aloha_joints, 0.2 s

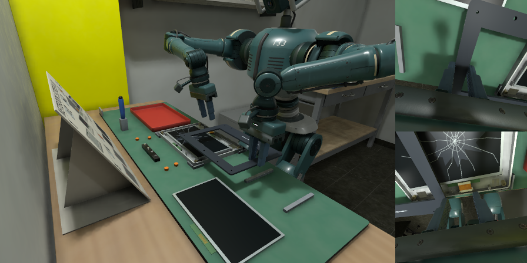R joints 97 24 -99 106 -73 78 -101, 364 -21 94, -20 13 -97, -1 -99 -13, 43. L joints 114 60 -123 115 -84 74 -129, 406 276 72, 0 0 -100, 1 -100 0, 23. Torso joints 388. Base. Camera 834 639 392, -49 -77 -41, -84 53 2
[1.987, 1.047, -2.155, 2.011, -1.469, 1.287, -2.248, 0.21, 1.685, 0.423, -1.722, 1.847, -1.271, 1.354, -1.771, 0.39, 0.388, 0.000, 0.000, 0.000]

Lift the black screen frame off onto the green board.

[1.993, 1.200, -2.162, 1.994, -1.507, 1.332, -2.394, 0.00, 1.709, 0.397, -1.741, 1.843, -1.218, 1.452, -1.752, 0.39, 0.388, 0.000, 0.000, 0.000]
